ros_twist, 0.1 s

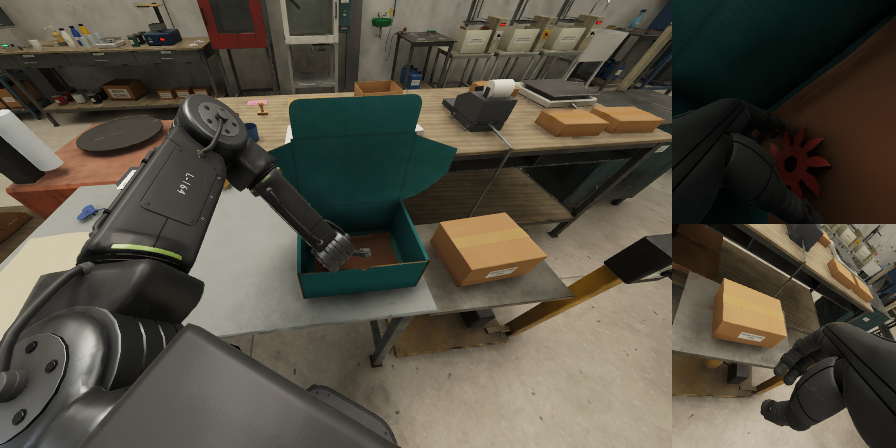R 383 -377 250, 0 0 -100, 100 0 0, 25, tips 13 21 104, 18 58 105, 3 57 105, -11 58 102, -23 60 91. L 447 202 24, 0 0 -100, -77 -63 0, 81, tips 12 9 103, 20 -88 105, 5 -88 105, -8 -34 55, -18 -33 50. Base. Head 25 48. Camera 124 32 579, 61 28 -74, 42 -91 0

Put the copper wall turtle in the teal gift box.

right_twist: {linear: {x: 0.000, y: 0.000, z: 0.000}, angular: {x: 0.00, y: 0.00, z: 0.00}}
right_gripper: {position: 0.025}
right_thumb: {thumb_x: 0.000, thumb_y: 0.000, thumb_z: 0.000}
right_index: {index_x: 0.000, index_y: 0.000, index_z: 0.000}
right_middle: {middle_x: 0.000, middle_y: 0.000, middle_z: 0.000}
right_ring: {ring_x: 0.000, ring_y: 0.000, ring_z: 0.000}
right_little: {little_x: 0.000, little_y: 0.000, little_z: 0.000}
left_twist: {linear: {x: 0.000, y: 0.000, z: 0.030}, angular: {x: 0.00, y: 0.00, z: 0.00}}
left_gripper: {position: 0.081}
left_thumb: {thumb_x: 0.000, thumb_y: 0.000, thumb_z: 0.000}
left_index: {index_x: 0.000, index_y: 0.000, index_z: 0.000}
left_middle: {middle_x: 0.000, middle_y: 0.000, middle_z: 0.000}
left_ring: {ring_x: 0.000, ring_y: 0.000, ring_z: 0.000}
left_little: {little_x: 0.000, little_y: 0.000, little_z: 0.000}
cmd_vel: {linear: {x: 0.000, y: 0.000}, angular: {z: 0.00}}
head: {pan: 0.00, tilt: 0.00}
